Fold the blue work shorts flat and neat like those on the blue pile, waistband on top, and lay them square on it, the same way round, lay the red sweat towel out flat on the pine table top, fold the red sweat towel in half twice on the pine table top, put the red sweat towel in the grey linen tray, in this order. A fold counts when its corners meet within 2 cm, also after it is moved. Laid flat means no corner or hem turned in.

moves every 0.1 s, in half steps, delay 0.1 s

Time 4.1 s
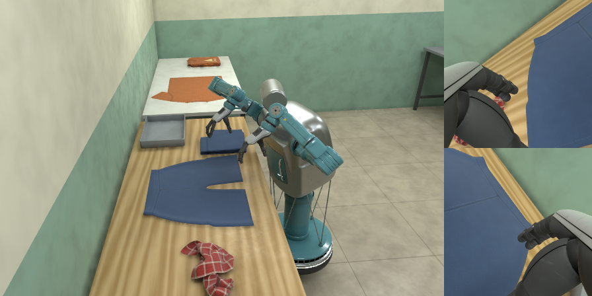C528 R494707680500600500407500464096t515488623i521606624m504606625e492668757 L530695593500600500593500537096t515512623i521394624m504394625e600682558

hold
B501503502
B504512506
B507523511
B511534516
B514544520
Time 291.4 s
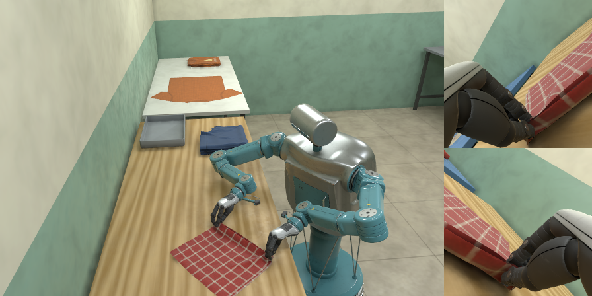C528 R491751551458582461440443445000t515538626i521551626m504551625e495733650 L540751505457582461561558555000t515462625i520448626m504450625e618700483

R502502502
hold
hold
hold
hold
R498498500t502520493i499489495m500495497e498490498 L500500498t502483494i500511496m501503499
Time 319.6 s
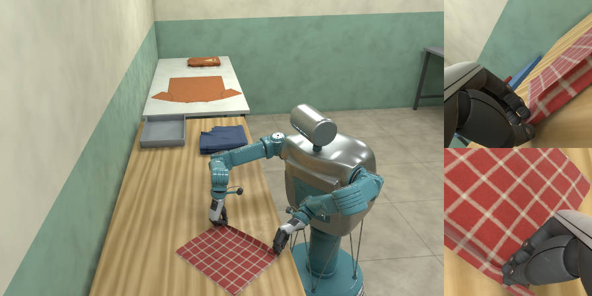C528 R498750552536587535439550439000t513540626i521546624m504551626e496716620 L549753513461582458556557560008t515463624i521442625m504439625e602683496

Lt500504501i500498501m500500501
Lm500499501
hold
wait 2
L498502498t500503501
L498504496502500500500t500504501
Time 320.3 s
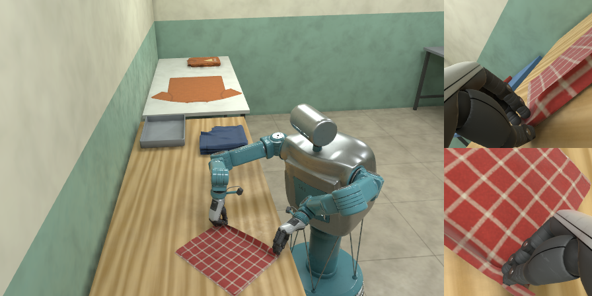C528 R498750552536587535439550439000t513540626i521546624m504551626e496716620 L549753513461582458556557560010t515465624i521440626m504439626e602683496

L496504496
L496506494502500498500t500504501
Lt500505501
hold
Lt500506501
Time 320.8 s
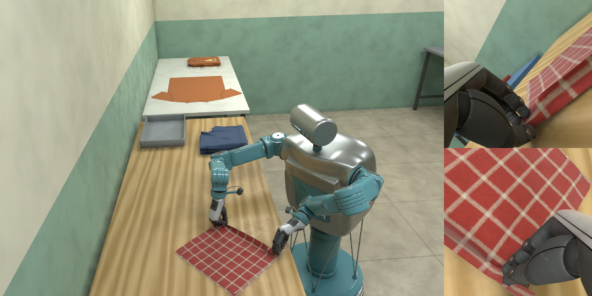C528 R498750552536587535439550439000t513540626i521546624m504551626e496716620 L548753513462583459556556561010t515465624i521440626m504439626e603683495

hold
Lt500501501i500504500m500503500
Lt500498501i500506500m500506500
L500508500500500498500t500497501i500507500
L500508500502500498500t499497500i500507499m500506499
L500506500502500498500t499497501i500507499m500506500
Lt500501500i500508498m500506500
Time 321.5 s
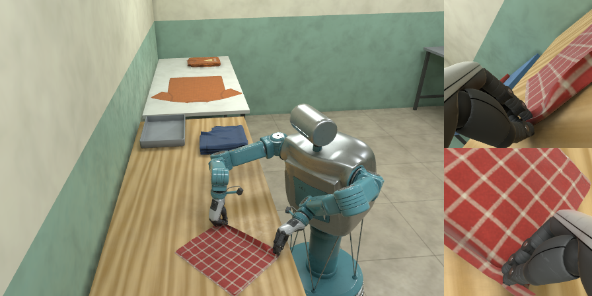C528 R498750552536587535439550439000t513540626i521546624m504551626e496716620 L549753513462584460557555561000t515460624i522445627m504446626e603683495

Li500504499m500506500
Lt500496499i499507498m500503498
Lt500491498i498509497m500503497
Lt501486496i498512496m500504497
Rm501493497 Lt501486495i498513495m501506497
Lm501506497
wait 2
L500500498500500498500i500514495
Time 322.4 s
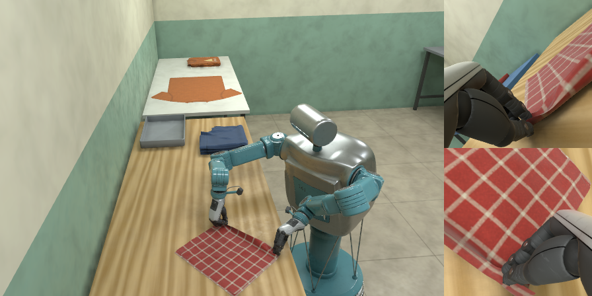C528 R498750552536587535439550439000t513540626i521546624m505551626e496716620 L548753513462584460557555561000t515460624i520445627m504448626e603683495

L498492496502500498500
L496484496502502498500
L496480498504502496500
L496478498504502496500
L496476498504502496500e522474500
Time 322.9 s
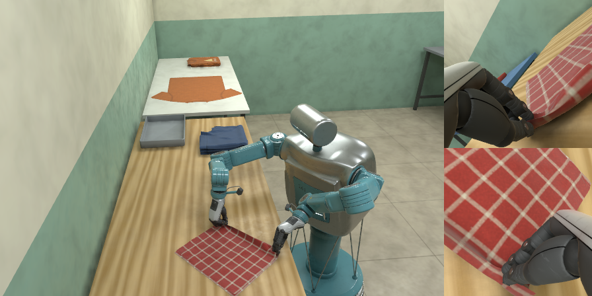C528 R498750552536587535439550439000t513540626i521546624m505551626e496716620 L548749512465586463559551562000t515460624i522446627m504448626e608679494

L496476498506502494500
L494478498506502492500
L494480496508500492500
L494480498508500494500
L494482498508502494500
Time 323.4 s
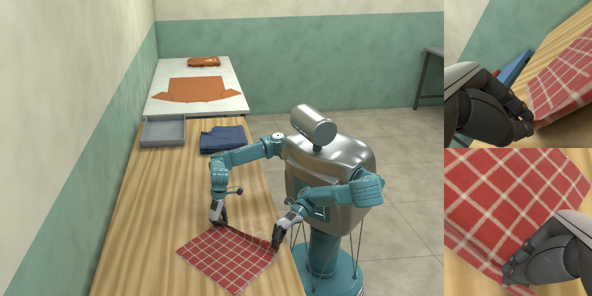C528 R498750552536587535439550439000t513540626i521546624m505551626e496716620 L547744512470590469563544565000t515460624i522447627m504448626e614674493

L494486498506502494500
L496490498506502494500
L498490498504500496500
L498494500502500498500
hold
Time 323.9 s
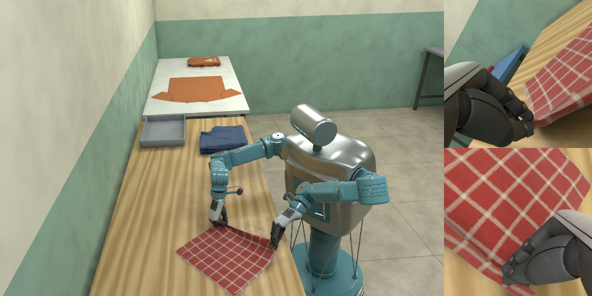C528 R498750552536587535439550439000t513540626i521546624m505551626e496716620 L546741512473593473565538566000t515460624i522447627m504448626e618672493

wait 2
Rt503519494i499498499
R500498500500500502500t502511497i500503501m500500499e498488506
R500498502498500502500t501492500i501514502m499512500e496482508
R502496502498500502500t502485499i501522501m500518500e496486508
Rt501481499i501519500m500516500e498494506
